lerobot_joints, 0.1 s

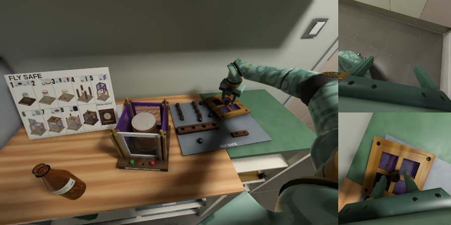R joints 86 67 -92 67 -129 85 48, 516 -599 889, 9 -25 -97, -93 -37 0, 46. L joints -5 26 -55 40 70 -64 17, -97 336 468, -71 -1 -71, 12 98 -13, 110. Torso joints 311. Base. Head -27 44. Camera 150 -37 1350, 64 -32 -70, -45 -89 0
{"right_j1.pos": 86.2, "right_j2.pos": 66.9, "right_j3.pos": -91.8, "right_j4.pos": 66.6, "right_j5.pos": -128.7, "right_j6.pos": 84.7, "right_j7.pos": 47.8, "right_grip.pos": 42, "left_j1.pos": -5.0, "left_j2.pos": 25.6, "left_j3.pos": -54.7, "left_j4.pos": 40.1, "left_j5.pos": 69.9, "left_j6.pos": -63.7, "left_j7.pos": 17.2, "left_grip.pos": 100, "t1.pos": 311.1, "forward.pos": 0.0, "left.pos": 0.0, "turn_left.pos": 0.0, "pan.pos": -26.6, "tilt.pos": 44.3}

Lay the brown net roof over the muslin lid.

{"right_j1.pos": 83.7, "right_j2.pos": 66.3, "right_j3.pos": -91.3, "right_j4.pos": 65.5, "right_j5.pos": -127.4, "right_j6.pos": 81.9, "right_j7.pos": 48.8, "right_grip.pos": 42, "left_j1.pos": -5.0, "left_j2.pos": 25.6, "left_j3.pos": -54.7, "left_j4.pos": 40.1, "left_j5.pos": 69.9, "left_j6.pos": -63.7, "left_j7.pos": 17.2, "left_grip.pos": 100, "t1.pos": 311.0, "forward.pos": 0.1, "left.pos": 0.0, "turn_left.pos": 0.0, "pan.pos": -26.6, "tilt.pos": 44.3}
